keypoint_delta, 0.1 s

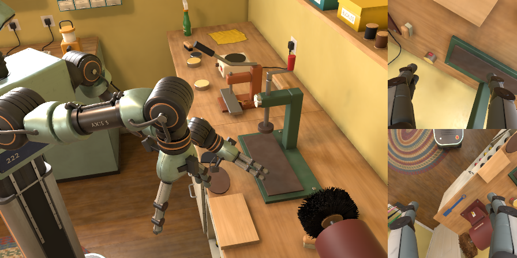R -58 550 500, 0 100 0, 59 0 80, 126, tips 0 -75 146, 12 74 147, -12 74 147. L 142 827 887, 75 66 -4, -32 41 85, 126, tips 0 75 145, 12 -74 147, -12 -74 147. Camera 957, -4 59 80, 100 6 0

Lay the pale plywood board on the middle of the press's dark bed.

R499505500496499501496501500 L502500491468519494506507518
